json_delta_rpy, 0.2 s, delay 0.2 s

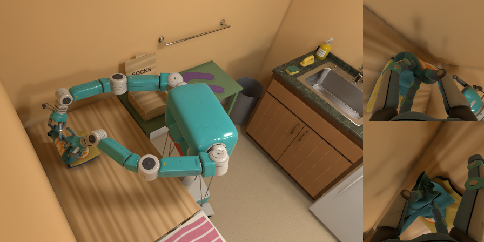R 723 -269 162, 38 16 -91, -91 -9 -40, 6, tips 0 -6 122, 95 0 109, 0 14 123, -97 0 108. L 675 -110 190, 67 -37 -64, 73 19 65, 3, tips 0 7 123, 30 0 123, 0 -9 122, -97 0 107. Base. Camera 586 755 1374, -35 -56 -76, -92 38 14

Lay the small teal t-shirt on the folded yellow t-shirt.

{"right": {"position": {"x": -7.4, "y": -1.8, "z": -8.9}, "rotation": {"roll": -0.3, "pitch": 1.4, "yaw": 0.0}, "grip": 0.00}, "left": {"position": {"x": -7.2, "y": -1.6, "z": -10.2}, "rotation": {"roll": 0.1, "pitch": 1.9, "yaw": 0.0}, "grip": 0.00}}
